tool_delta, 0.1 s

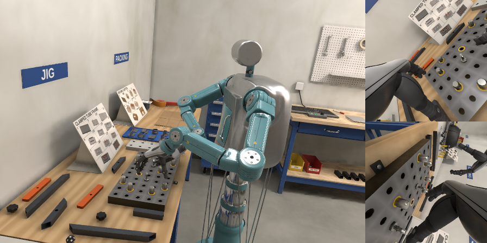R -43 620 1278, -75 58 32, -38 2 -93, 96, tips 15 -11 123, 22 102 125, 6 97 125. L -71 565 1029, 0 100 0, 96 0 -29, 96, tips 15 12 123, 21 -106 124, 4 -106 125. Base. Camera 733, 3 30 95, 100 -10 0

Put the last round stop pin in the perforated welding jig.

R500500500500500500501t500499500i501503499m500510500 L500500500 B500500500
